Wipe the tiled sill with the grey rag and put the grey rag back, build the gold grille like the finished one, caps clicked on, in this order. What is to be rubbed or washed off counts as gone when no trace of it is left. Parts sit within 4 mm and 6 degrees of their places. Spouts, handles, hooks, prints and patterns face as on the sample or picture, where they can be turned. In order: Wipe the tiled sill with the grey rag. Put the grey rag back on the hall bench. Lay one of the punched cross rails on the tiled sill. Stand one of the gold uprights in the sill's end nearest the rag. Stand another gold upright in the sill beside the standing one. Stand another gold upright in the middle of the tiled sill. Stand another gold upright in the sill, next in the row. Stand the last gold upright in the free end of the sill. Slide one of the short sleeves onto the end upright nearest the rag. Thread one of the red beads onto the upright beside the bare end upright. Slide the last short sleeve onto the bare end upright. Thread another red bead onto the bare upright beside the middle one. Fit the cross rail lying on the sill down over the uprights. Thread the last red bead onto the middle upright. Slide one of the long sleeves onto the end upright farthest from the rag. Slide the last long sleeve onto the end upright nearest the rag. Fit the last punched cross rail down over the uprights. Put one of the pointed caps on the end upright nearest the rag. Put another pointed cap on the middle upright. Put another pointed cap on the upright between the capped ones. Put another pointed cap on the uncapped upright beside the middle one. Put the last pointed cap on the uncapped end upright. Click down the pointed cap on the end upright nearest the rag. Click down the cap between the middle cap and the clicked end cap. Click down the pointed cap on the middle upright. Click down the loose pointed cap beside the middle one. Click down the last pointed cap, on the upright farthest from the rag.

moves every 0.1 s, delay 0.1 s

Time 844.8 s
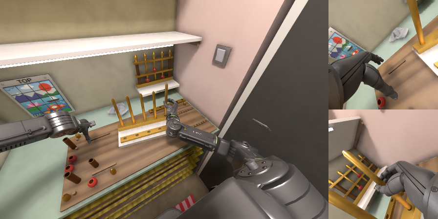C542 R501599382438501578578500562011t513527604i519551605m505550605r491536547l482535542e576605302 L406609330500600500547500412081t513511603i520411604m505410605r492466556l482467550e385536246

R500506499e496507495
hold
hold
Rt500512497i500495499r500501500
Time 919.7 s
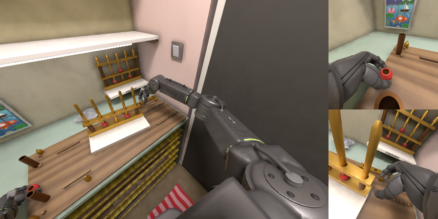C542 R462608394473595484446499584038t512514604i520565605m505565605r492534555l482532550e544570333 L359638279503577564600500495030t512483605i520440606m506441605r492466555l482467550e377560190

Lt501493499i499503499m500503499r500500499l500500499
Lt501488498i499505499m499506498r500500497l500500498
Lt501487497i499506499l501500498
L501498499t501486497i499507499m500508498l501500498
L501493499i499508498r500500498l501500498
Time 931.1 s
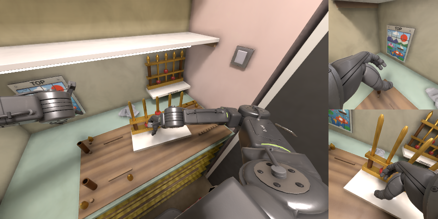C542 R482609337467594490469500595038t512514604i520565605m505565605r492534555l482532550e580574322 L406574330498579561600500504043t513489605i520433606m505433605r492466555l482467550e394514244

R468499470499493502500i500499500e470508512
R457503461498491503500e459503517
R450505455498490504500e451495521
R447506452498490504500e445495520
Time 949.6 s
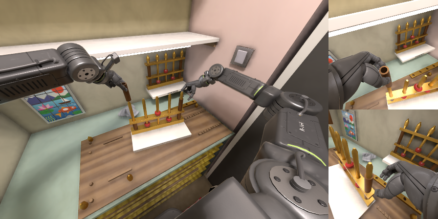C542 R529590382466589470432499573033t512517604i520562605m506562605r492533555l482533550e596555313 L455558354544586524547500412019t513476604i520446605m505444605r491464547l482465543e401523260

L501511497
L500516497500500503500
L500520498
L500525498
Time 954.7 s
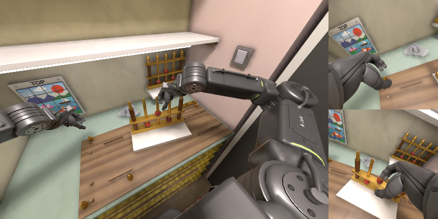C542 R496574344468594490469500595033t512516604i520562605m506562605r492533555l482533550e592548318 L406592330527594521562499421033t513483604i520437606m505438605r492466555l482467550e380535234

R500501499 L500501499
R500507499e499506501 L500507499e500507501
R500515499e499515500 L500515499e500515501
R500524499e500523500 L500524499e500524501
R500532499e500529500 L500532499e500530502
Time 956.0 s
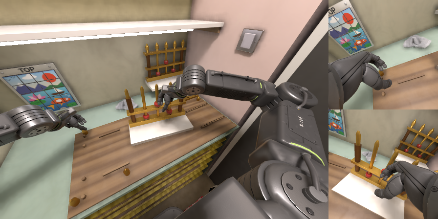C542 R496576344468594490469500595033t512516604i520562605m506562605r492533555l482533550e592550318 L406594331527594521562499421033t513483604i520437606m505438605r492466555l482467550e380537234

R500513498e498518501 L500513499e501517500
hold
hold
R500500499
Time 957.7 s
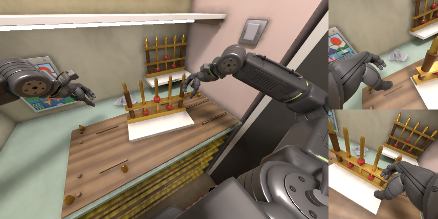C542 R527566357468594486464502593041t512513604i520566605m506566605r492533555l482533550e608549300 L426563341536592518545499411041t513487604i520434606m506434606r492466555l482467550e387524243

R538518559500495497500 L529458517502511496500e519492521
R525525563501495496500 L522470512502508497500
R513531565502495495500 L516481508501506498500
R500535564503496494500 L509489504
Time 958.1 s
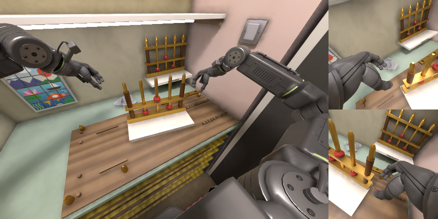C542 R541570375471594483460504591041t512513604i520566605m506566605r492533555l482533550e605549303 L436549347541590515534500406041t513487604i520434606m506434605r492466555l482467550e393520250

R491539562504496493500
R482542559505496491500e455506543
R476544555506497490500e450508541
R471546551508497488500e447508538
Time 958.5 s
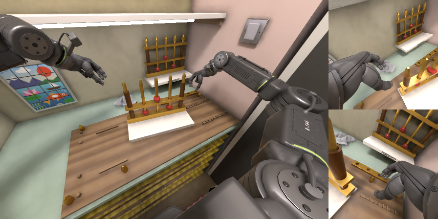C542 R541580393477596484456504590041t512513604i520566605m506566605r492533555l482533550e594551316 L438546348543589514531500405041t513487604i520434606m506434606r492466555l482467550e395520251

R469547545509498487500
R471546536510499487500
R475542526510499488500
R482533516509499490500
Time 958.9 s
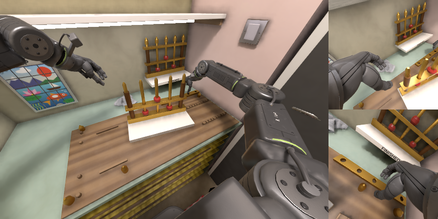C542 R533597411490599491453503588041t512513604i520566605m506566605r492533555l482533550e578554326 L438546348543589514531500405041t513487604i520434606m506434606r492466555l482467550e395520251

R487524508506500493500
R492513503504500496500
R495506500
hold
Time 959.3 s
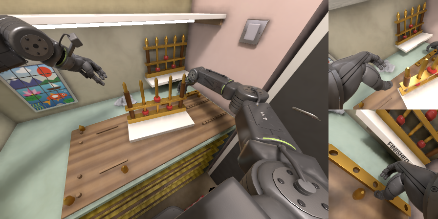C542 R529606416499600499453501588041t512513604i520566605m506566605r492533555l482533550e572557329 L438546348543589514531500405041t513487604i520434606m506434605r492466555l482467550e395520251

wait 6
L499499498
hold
hold
R500502499
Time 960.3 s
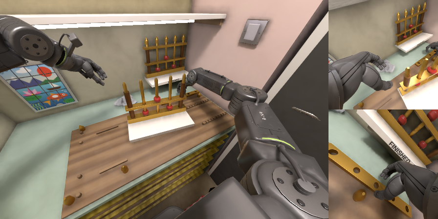C542 R528607416500600500453500588041t512513604i520566605m506566605r492533555l482533550e572558329 L438546348543589514531500405041t513487604i520434606m506434605r492466555l482467550e395520251

R499507499
R499513499
R499516498501500499500
R499515498
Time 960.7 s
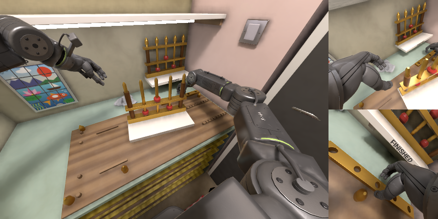C542 R528610416500600500453500588041t512513604i520566605m506566605r492533555l482533550e572559329 L438546348543589514531500405041t513487604i520434606m506434605r492466555l482467550e395520251

R499512498
hold
hold
hold
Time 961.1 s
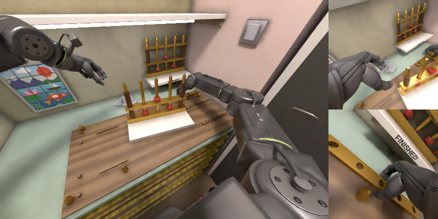C542 R528614416500600500453500588041t512513604i520566605m506566605r492533555l482533550e571560329 L438546348543589514531500405041t513487604i520434606m506434605r492466555l482467550e395520251

Rt500504500i500497500m500497500
Rt500510500i500492500m500492500
Rt500503500i500496500m500496500
Rt501507499i500497500m500497499r500501499l500500499
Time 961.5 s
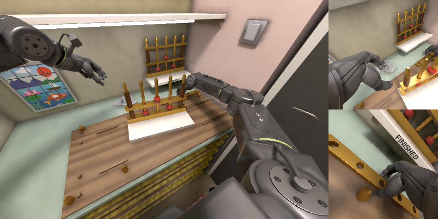C542 R528614416500600500453500588031t512518605i520561605m506561605r492533555l482533550e571561329 L438546348543589514531500405041t513487604i520434606m506434606r492466555l482467550e395520251

Rt501513497i499495499m499496498r500500498l500500498
Rt502521494i499491498m499492497r500500497l501500498
Rt502519495l501501498
R500493498t502519494i499489497m500490497r500500498l501501498
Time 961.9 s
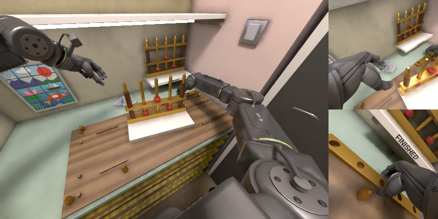C542 R528614416500600500453500588027t513521604i519561605m505561605r492534553l482533548e571561329 L438546348543589514531500405041t513487604i520434606m506434605r492466555l482467550e395520251

R500485498499501501500r500500498l500500498
R500472499497504502500r500500498l500500498
R500459499494507504500i499490498r500500498l500500498
R500445497492510506500
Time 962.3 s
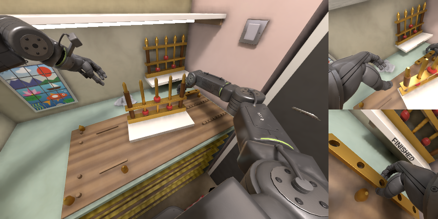C542 R528611416500600499454501589027t513521604i519560605m505560605r492534551l482533546e571559329 L438546348543589514531500405041t513487604i520434606m506434605r492466555l482467550e395520251

R498437493491512507500r500501498l500500498e496473503 Le501501501
R494433488492512506500e499470500
R490432483493511505500
R486433477495509504500
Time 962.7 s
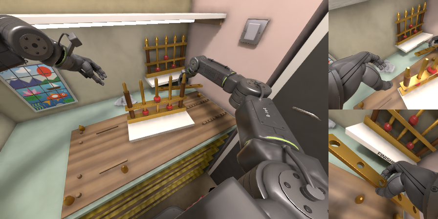C542 R527590414491599490466507594027t513521604i519560605m505560605r492534548l482534544e571551329 L438546348543589514531500405041t513487604i520434606m506434605r492466555l482467550e395519251

R482435472496507502500t501519494r499501499l500501499
R478439468
R474442464500503499500e502470495
R470446461e502466493
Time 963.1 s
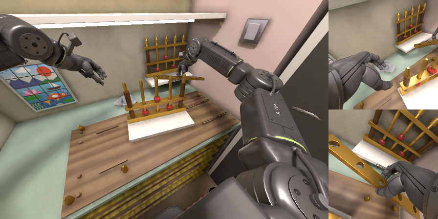C542 R521570406488598487473510596027t512521604i519560605m505560605r491535548l482534543e573543328 L438546348543589514531500405041t513487604i520434606m506434606r492466555l482467550e395519251

R468449457502501498500e502460490
R465454454503499497500e499458489
R463458452504498496500e496457488
R461463450505498495500e493455486
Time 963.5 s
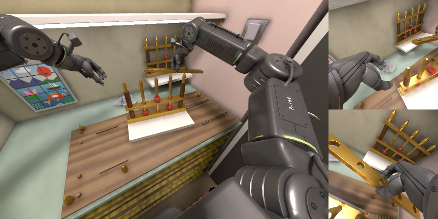C542 R511554393490599490474507596027t512521604i519560605m505560605r491535547l482535543e574532325 L438546348543589514531500405041t513487604i520434606m506434605r492466555l482467550e395519251

R460467448505498495500e490453484
R459474447505497495500e487454483
R460482448505497495500e484458483
R465494455504497496500e484466485
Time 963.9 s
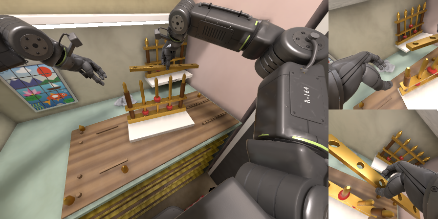C542 R498544377496600496472503596027t512521604i519560605m505560605r491535547l482535543e572518320 L438546348543589514531500405041t513487604i520434606m506434606r492466555l482467550e395520251

R472504463504498497500e486476489
R481509474502498498500
R489510484502498498500
R495507491
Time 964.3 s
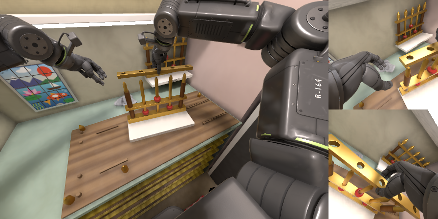C542 R490545366500600500469500595027t512521604i519560605m505560605r491535547l482535543e569508316 L438546348543589514531500405041t513487604i520434606m506434605r492466555l482467550e395519251

hold
R499501498500500500500
hold
hold
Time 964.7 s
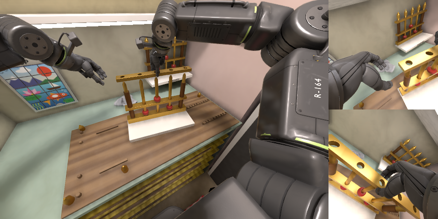C542 R489547365500600500469500595027t512521604i519560605m505560605r491535547l482535543e568508316 L438546348543589514531500405041t513487604i520434606m506434605r492466555l482467550e395519251

hold
R501500498 L505500500
R502502497501500501500 L511501502
L519502505501500499500
L526503507
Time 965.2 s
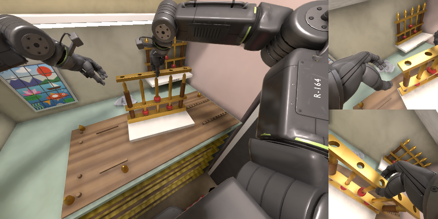C542 R489547365500600500469500595027t512521604i519560605m505560605r491535547l482535543e568508316 L439546348543589514531500405041t513487604i520434606m506434606r492466555l482467550e396519252

L530503508
L529503508
L524503506500499500500
L517502504
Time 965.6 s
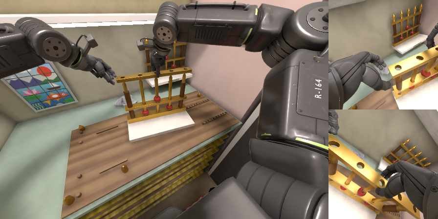C542 R489547365499600501469499595027t512521604i519560605m505560605r491535547l482535543e569508316 L448547351543589514531500405041t513487604i520434606m506434605r492466555l482467550e400519256

Rt501518495r500501499l500501500 L510501502
L505500500
hold
Lt500497500i500503500m500503500
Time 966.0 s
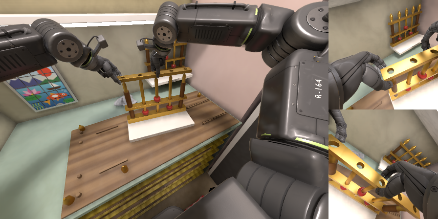C542 R489547365499600501469499595027t512521604i519560605m505560605r491536547l482535543e569508316 L452548353543589515532500405041t513487604i520434606m506434605r492466555l482467550e402518258

L500499498t500491500i500509500m500509500
Lt500497500i500504500m500504500
Lt500493499i500503499m500503499r500500499l500500499
Lt501486497i499506499m500506498r500500498l500500498
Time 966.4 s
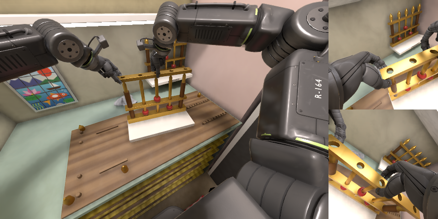C542 R489547365499600501469499595027t512520604i519560605m505560605r491536547l481535543e569508316 L452548353543589515532500405031t513483605i520439606m506440606r492466555l482467550e403518259

Lt502478494i499510497m499510496r500500497
R500500499 Lt502481495l501500498
R500503499 L500503498t502480495i499510498m499511497r500500498l501499498
R500507499 L500507498t502480494m500510497r500500498
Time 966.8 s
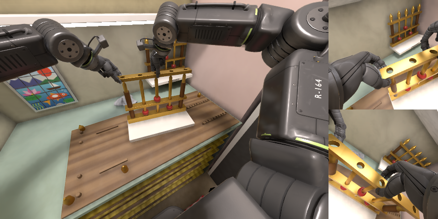C542 R489548365499600501469499595027t512520604i519560605m505560605r491536547l481535543e569508316 L452548353543589515532500405027t513480604i520441605m505440605r492466553l482467548e403518259

R500511498 L499512499r500500498l500500498
R500513498 L499514499r500500498l500500498
R500516498 L499516499e498504501
R500517498 L500517498r500500498l500500498
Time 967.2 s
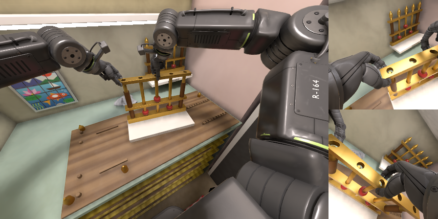C542 R489551365499600501469499595027t512520604i519560605m505560605r491536547l481535543e569510317 L452552353543589515532500405027t513480604i520440605m506440605r492467550l482467545e402520259

R500518498 L500519498
R500519499 L500519498
R499518499 L499518498
R499514499 L499515498t501480494r500499499l500499499
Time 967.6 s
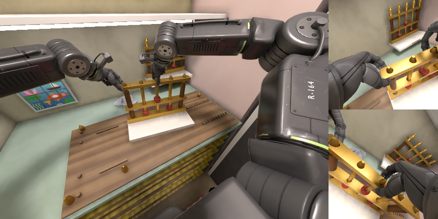C542 R489558365499600501469499595027t512520604i519560605m505560605r491536547l481535543e570512318 L452558353543589515532500405027t513480604i520440605m506440605r492467549l482467544e401521259

R500509498 L499509499
R500504498
L500501498
Lr500499499l500499500
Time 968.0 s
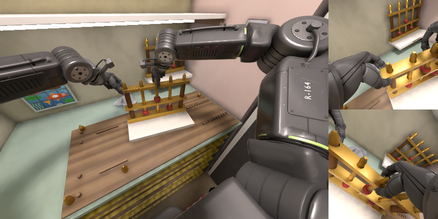C542 R489561365499600501469499595027t512520604i519560605m505560605r491536547l481535543e570513319 L452561353543589515532500405027t513480604i520440605m506440605r492466548l482466543e400523259

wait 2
Rt500510498i500495499m500496499 Lt501490498i499505499m500505499
Rt500501500i500500501m500499500 Lt500501500i500501500m500501500r500501500l500501500
Rt500499500i500501500m500501500 Li500499500m500499500
Rt500499500i500502500m500502500 Lt500501500i500498500m500498500
Rt500499500m500502500 Lt500501500i500497500m500498500
Rt500498500i500503500m500503500 Lt500502500i500497500m500497500
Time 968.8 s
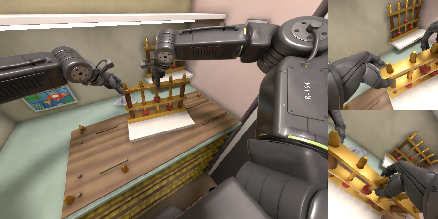C542 R489561365499600501469499595031t512518604i520562605m505562605r491536547l481535543e570513319 L452561353543589515532500405032t513482604i520438605m506438605r492466547l481466543e400523259

Rt500497500i500503500m500503500 Lt500504500i500497500m500496500r500500503l501501502
Rt500496500i500502500m500501500r500500501l500500501 Lm500498500r500501503l501501504
Rr500499504l500499503 Lr500500506
Rr500497504l501498504
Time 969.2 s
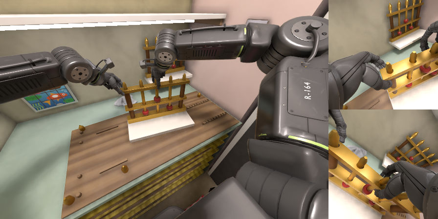C542 R489561365499600501469499595037t512515604i520565606m505565605r491536547l481535543e570513319 L452561353543589515532500405038t512486604i520435605m506435606r492467550l482467546e400523259

R500496498m500501500r500498505l501498505 L497498498r500500502l500500503
R500490498r500500503e497495498 L491497496r500500502
R500479498500499500500r500500503l500499503e498492496 L480495492l500500502
R499466497499498501500t501500500e498489494 L467494488500501500500l500500501
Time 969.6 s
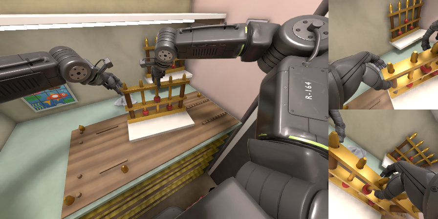C542 R489560365499600501469499595038t512514604i520565606m505565605r491534553l482533548e570513318 L451561353543589515532500405039t512486604i520435605m506435606r492466554l482467548e400523259

R496461486498493502500t501502500i500499500m500499500r500500502 L455502485500503501500t500497500i500501500m500502500r500500501l500500501
R492465468497488503500t501509499i500495499m500496499r500501500l501500500 L447517485500505501500t501491499i500505500m499505499r499500500l501500500
R486478452495483504500t500501500i500499500m500499500r500500501l501500500 L443532486500507502500t500497500i500502500m500502500r500500501l500500501e472527477
R480495441495482505500t500508499i500495500m500496500r500500499 L442541488500509503500t500501500
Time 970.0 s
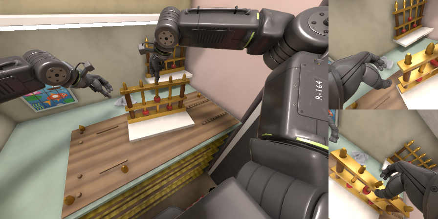C542 R488550361498600499463500593034t513517604i520563605m505564605r492534555l482532550e571510316 L439562349543589514529500404034t513483604i520437605m505437605r492466555l482467550e393526252

R476509438494481505500t500497500i500501500m500500501r500500501 L442545489499510504500m500499500
R473519437494482505500e498501502 L442546490499510504500
R471524438494482505500r500500501e492500504 L441546491499510504500
R469527439494483505500e486499506 L440546492500510504500
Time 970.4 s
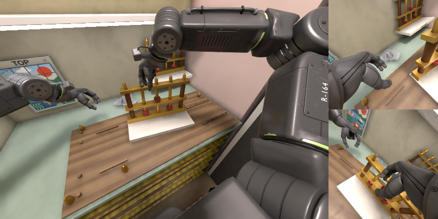C542 R481550343493600493445502584032t513518604i520562605m505562605r492534555l482532550e573510316 L421575345541591509519500402034t513484604i520437605m505438605r492466556l482467550e385536246

R467529441495483505500e480499508 L440545492500511504500
R465531443495484504500e473498510 L440543493500511504500
R464532444495485504500e466498511 L445540494500511504500
R463532445495485504500e460498511 L452536495500510504500
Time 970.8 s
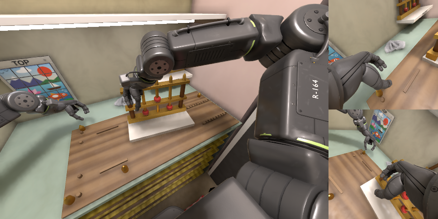C542 R470560322491599486429503571034t513516604i520563605m505563605r492534556l482532550e568509317 L399592343538592503506500400034t513484604i520437605m505438605r492466556l482467550e382547244

R461532445495485504500e455499511 L464530496500508504500
R460532446495486504500e449501511 L477523497500506503500
R459533448495487504500e444504510 L488515498500504502500
R458534449496487504500e440507508
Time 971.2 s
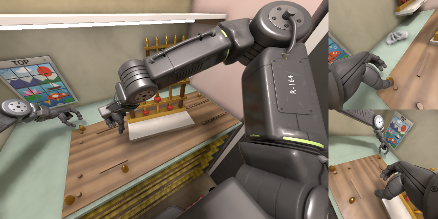C542 R457570305490597480419504559034t513516604i520563605m505563605r492534556l482532550e554508320 L388601342535594499498500400034t513484604i520437605m505438605r492466556l482467550e383555245

R457534450496487504500e437512506
R456534451496488504500e436517504
R455535452496488504500e435522502
R455535453496489504500
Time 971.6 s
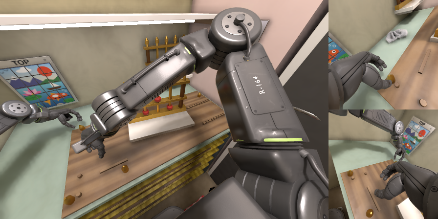C542 R444581290490596475412503547034t513516604i520563605m505563605r492534556l482532550e535510322 L387602342535594499496500400034t513484604i520437605m505438605r492466556l482467550e384556246

R455536455497489504500
R455537458497490504500
R459536463497491503500
R466534469497492503500e456533491
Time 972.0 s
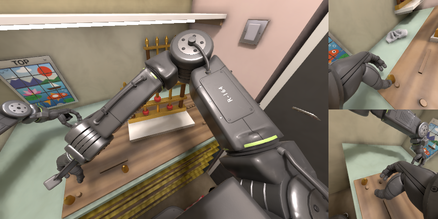C542 R429592276490595470407502536034t513516604i520563605m505563605r492534556l482532550e515519321 L387602342535594499496500400034t513484604i520437605m505438605r492466556l482467550e384556246

R476529477498494502500e468529493
R485522485499496502500e480527498
R492515491
hold
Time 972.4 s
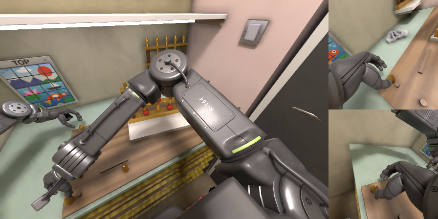C542 R421601269491594467405501530034t513516604i520563605m505563605r492534556l482532550e503528319 L387602342535594499496500400034t513484604i520437605m505438605r492466556l482467550e384556246

hold
hold
R501500499
hold
hold
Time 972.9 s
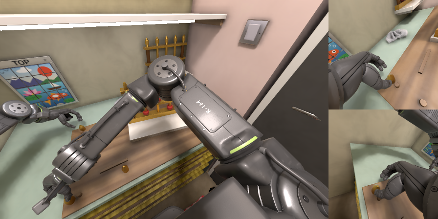C542 R420603269490594467405501530034t513516604i520563605m505563605r492534556l482532550e502532319 L387603342535594499496500400034t513484604i520437605m505438605r492466556l482467550e384556246

hold
hold
R502500500 L503499500
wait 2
R502499500 L502499500
R502499500
hold
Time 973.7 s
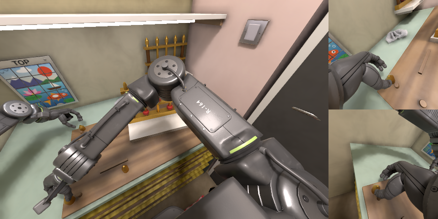C542 R421603269490594467405501530034t513516604i520563605m505563605r492534556l482532550e502532319 L387603342535594499496500400034t513484604i520437605m505438605r492466556l482467550e384556246

hold
L503504499
L503511499
L504519499
L504523499500500501500
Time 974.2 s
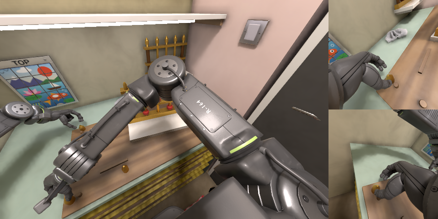C542 R421603269490594467405500530034t513516604i520563605m505563605r492534556l482532550e502532319 L388604342535594499496500400034t513484604i520437605m505438605r492466556l482467550e384557246

L505522499
L504517499
L503511499
hold
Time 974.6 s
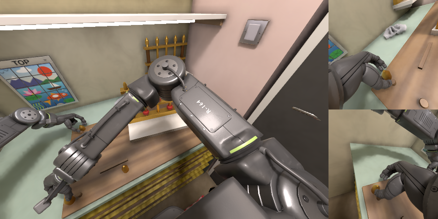C542 R421603269490594467405500530034t513516604i520563605m505563605r492534556l482532550e502532319 L388611342534594499496500400034t513484604i520437605m505438605r492466556l482467550e385560247

Lt500495500i500506500m500505500
Lt500490500i500511500m500510500
Lt500496500i500502500m500501500r500500499l500500499
Lt500489498i499503499m500503499r500500498l500500498
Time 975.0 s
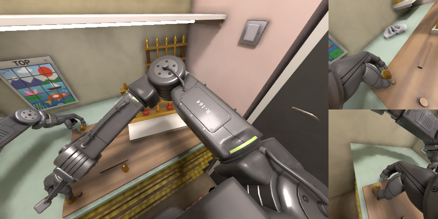C542 R421603269490594468405500530034t513516604i520563605m505563605r492534556l482532550e502532320 L388611342534594498496500400028t513483604i520443606m505442605r492466556l482467550e385560248

Lt500484497i499504498m500504498r500500497l501500498
Ll501499498
L503504501r500500498l501499498
Lr500500498l500500498
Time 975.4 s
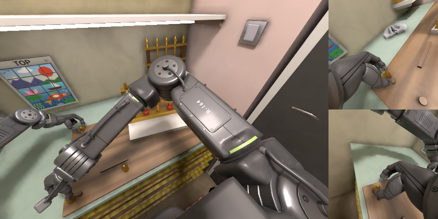C542 R421603269490594468405500530034t513516604i520563605m505563605r492534556l482532550e502532320 L388611342534594498496499400021t514481605i519447604m505447604r492466553l482466548e385560248

L503501502i500502500r500500498l500500498
L503496502t500485497m500502500r499500498l500500498
L507485501t501484496r499500498
L513471500t501487497i500504499m500504499r500500498l500500498
